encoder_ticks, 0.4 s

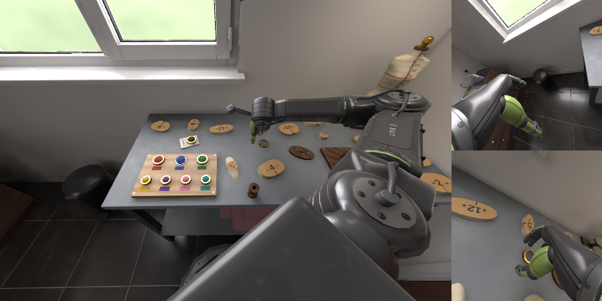R joints 90 82 -100 125 -133 87 -80, 401 -419 69, 0 0 -100, 60 -80 -1, 53, tips 15 13 125, 23 81 126, 6 81 126, -10 40 66, -22 39 60. L joints 114 76 -70 99 88 -98 22, 423 417 362, 0 0 -100, -100 0 0, 96, tips 15 12 123, 21 -106 124, 4 -106 125, -13 -107 122, -28 -104 102. Torso joints 316. Base. Head -35 49. Camera 84 -45 522, 53 -37 -76, -57 -82 0
3072,2983,906,3473,540,3038,1141,53,15,13,125,23,81,126,6,81,126,-10,40,66,-22,39,60,3351,2917,1249,3175,3053,933,2300,96,15,12,123,21,-106,124,4,-106,125,-13,-107,122,-28,-104,102,316,0,0,2048,1650,2609

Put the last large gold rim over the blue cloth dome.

3043,3034,903,3436,525,3036,1187,53,15,12,125,24,82,125,6,82,125,-10,40,66,-21,39,59,3351,2917,1249,3175,3053,933,2300,96,15,12,123,21,-106,124,4,-106,125,-13,-107,122,-28,-104,102,316,0,0,2048,1650,2609
